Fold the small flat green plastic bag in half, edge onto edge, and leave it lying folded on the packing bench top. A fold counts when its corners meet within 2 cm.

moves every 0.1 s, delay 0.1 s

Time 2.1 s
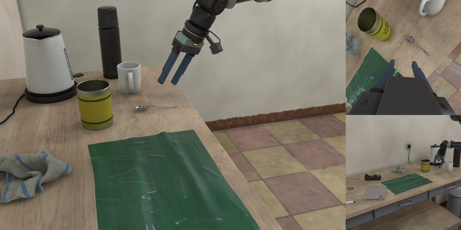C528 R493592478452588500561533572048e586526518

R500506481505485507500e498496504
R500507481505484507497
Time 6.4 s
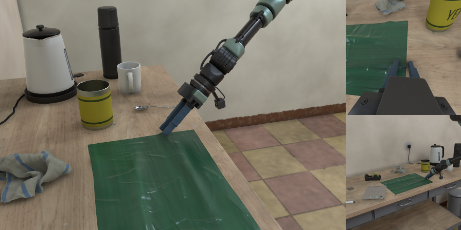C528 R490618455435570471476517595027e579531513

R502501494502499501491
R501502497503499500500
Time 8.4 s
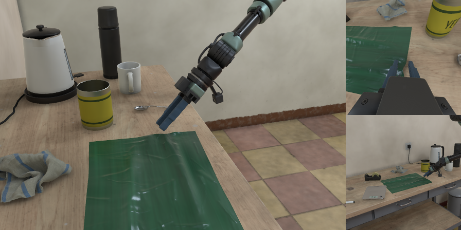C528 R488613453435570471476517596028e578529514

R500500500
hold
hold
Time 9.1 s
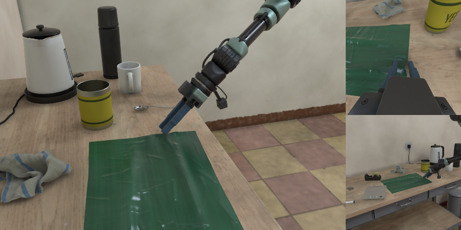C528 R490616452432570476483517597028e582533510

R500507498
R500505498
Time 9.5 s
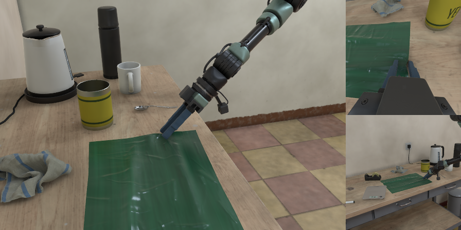C528 R490618451432570477484517597028e584535507

R501502494500500500500
R502502493501499500489
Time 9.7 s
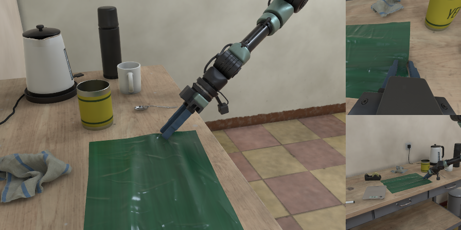C528 R490618451432570478484516597029e584536507

R501502493502499500500
R500503497503499500500
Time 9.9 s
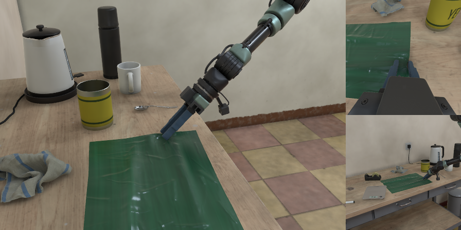C528 R490618450432570478484514598019e584536506

R500502500502500500500
hold
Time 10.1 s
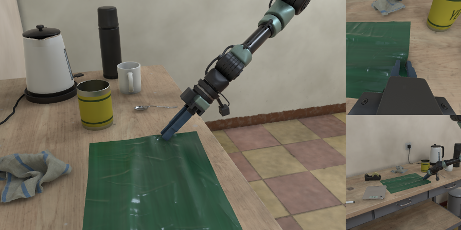C528 R490619450431570480484512598017e584537505

hold
hold
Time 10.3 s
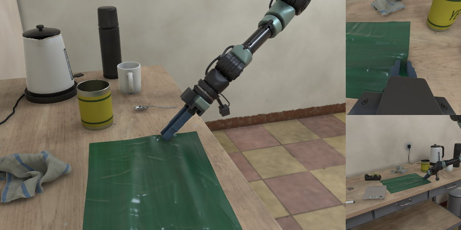C528 R490619450431570480484512598017e584537505

hold
R500502501503500500495
R500503501506500501491
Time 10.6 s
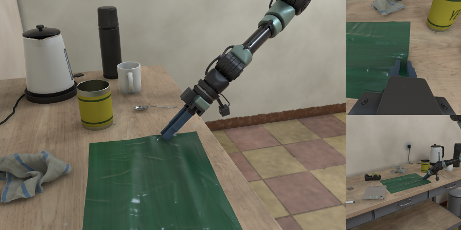C528 R490619450431570480484512598017e584537505

R500503499506500501497
R500503497505500500497
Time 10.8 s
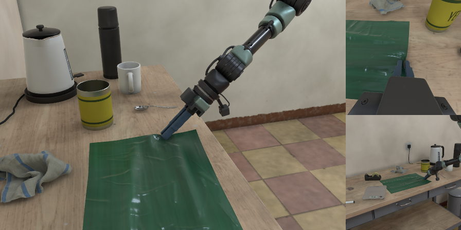C528 R490619451431570484484507598008e584538504

R501503498503500500497
R501503497501499500495
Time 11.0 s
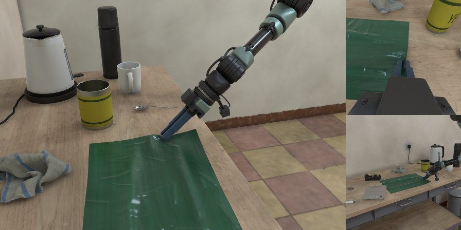C528 R490619450430570486484503599009e584539503

hold
R501503499500500499500
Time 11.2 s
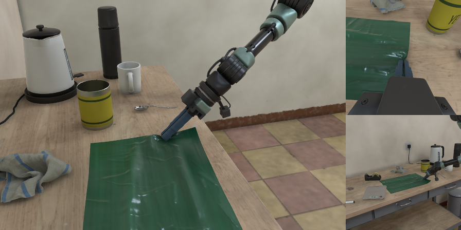C528 R490619449430570487484503599002e585539502

hold
hold
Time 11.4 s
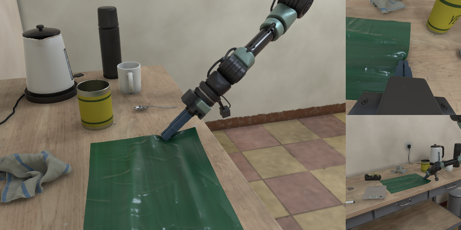C528 R490619449430570486484503599002e585539502

hold
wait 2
R499500509
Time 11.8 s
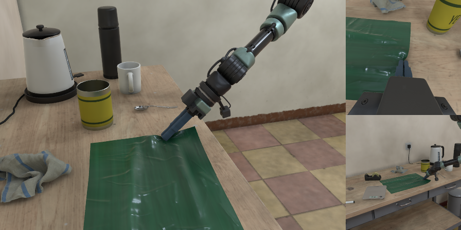C528 R490619449430570487484503599002e585539502

R497496519
R494485527
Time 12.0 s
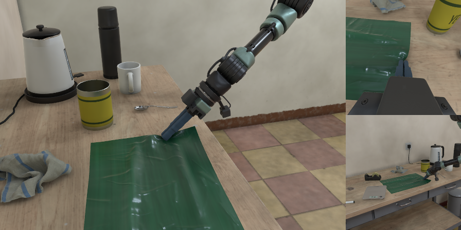C528 R490619450430570487484503599001e585538503

R494474528501501500500
R497463516501502500500
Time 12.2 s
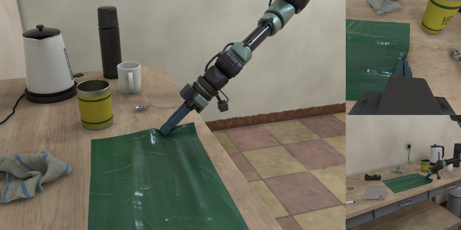C528 R489616456430571487484503599001e584535508

R499456500501502500500
R502455487501503500500
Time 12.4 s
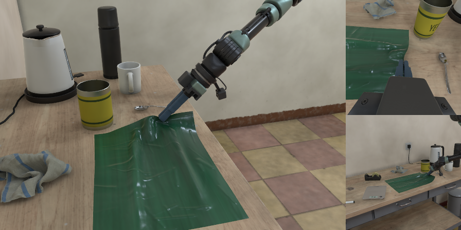C528 R488608460430571488485502599001e584531513

R503457478501503500500
R503459473501504500500
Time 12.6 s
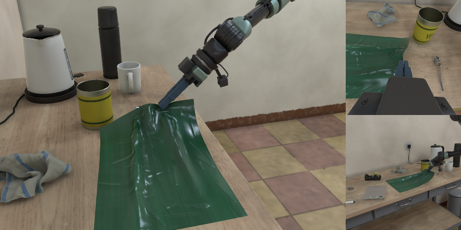C528 R489598458430571490487501599001e584529515

R504461471501505500500
R504464467500505501500
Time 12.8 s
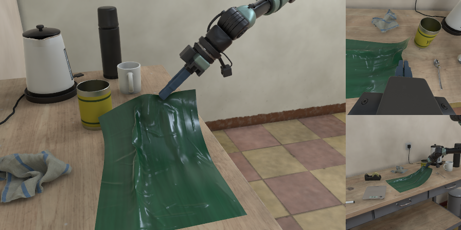C528 R490588452430571493490501599001e582531513

R505469464500506501500
R505474461501507500500
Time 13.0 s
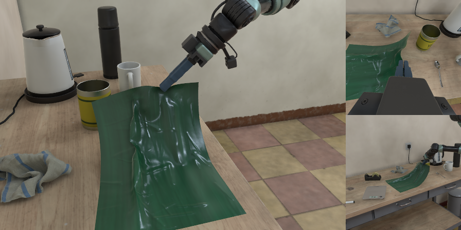C528 R490580444430571495494501600001e580534508

R506480459501507500500
R506487463500506500500
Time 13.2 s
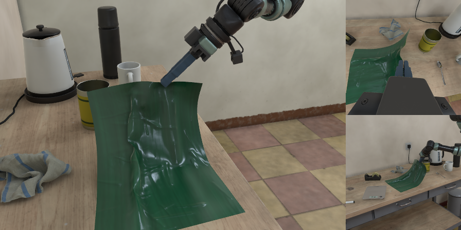C528 R491574436429571499499500600001e577540499

R505493470500505500500
R503497483500503501500
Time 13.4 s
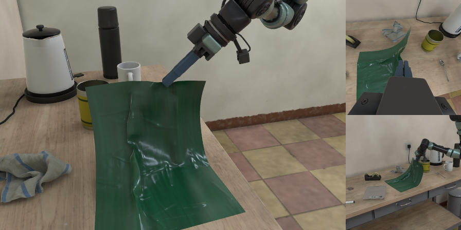C528 R493571427430571503504500600001e575545488

hold
hold
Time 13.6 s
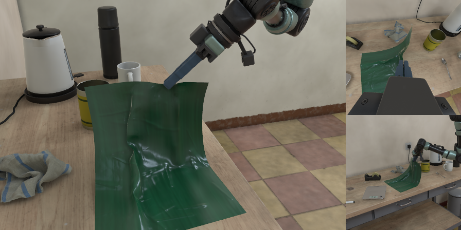C528 R493570423430571505506500600001e575547482

hold
hold
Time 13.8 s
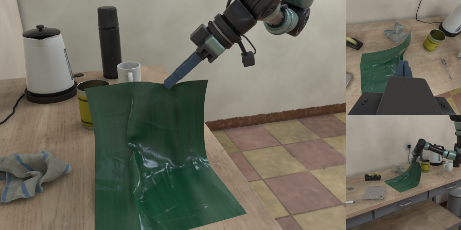C528 R493570423429570505506500600001e575547482

hold
hold
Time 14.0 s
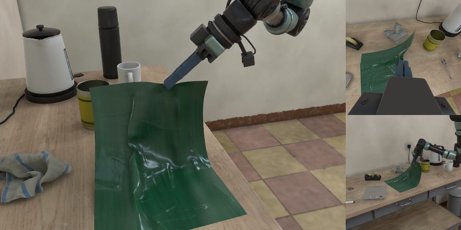C528 R493570423429570505506500600001e575547482

hold
hold
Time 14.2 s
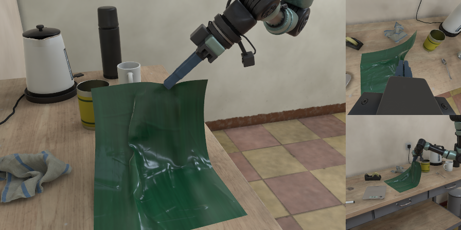C528 R493570423429570504506500600001e575547482

hold
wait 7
R508497468507495500500
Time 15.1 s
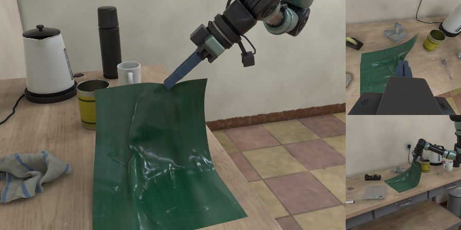C528 R493570423429570504506500600001e575547482

R516493436514489500500
R520501428516490500500
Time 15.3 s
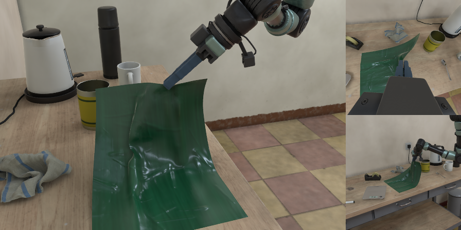C528 R494569418429570505503496600001e576548476

R521515435517494501500
R520521438517495502500e536483426
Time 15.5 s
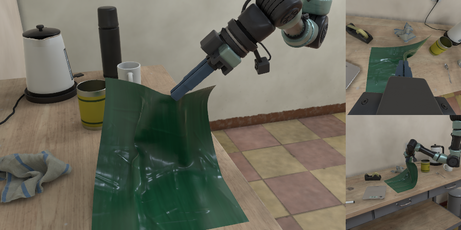C528 R498569402429570508495484599001e583550456

R517529442513494502500e520481444
R511544452506494502500e510485463
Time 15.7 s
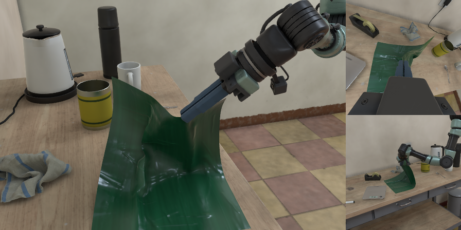C528 R503574388428568515492471595001e591546439

R510558459501494501500e504487472
R508565466497494499500e495490480
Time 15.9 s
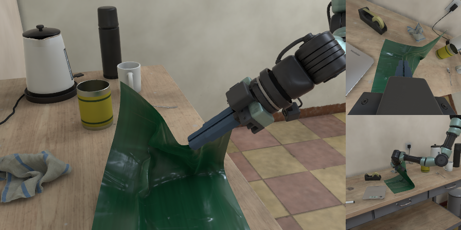C528 R505583377427566516488465593001e593543430

R502573483490493498500
R498571499486493497500
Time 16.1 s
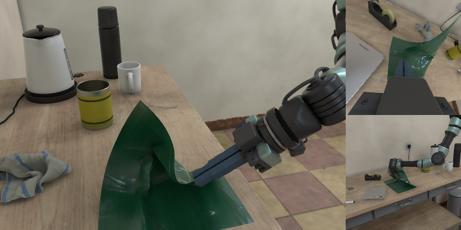C528 R507597369426566512484466593001e592540425

R498542504490496497500
R499513502
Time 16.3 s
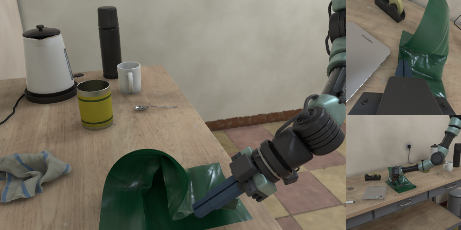C528 R506613368427568501479476595001e590542427

hold
hold
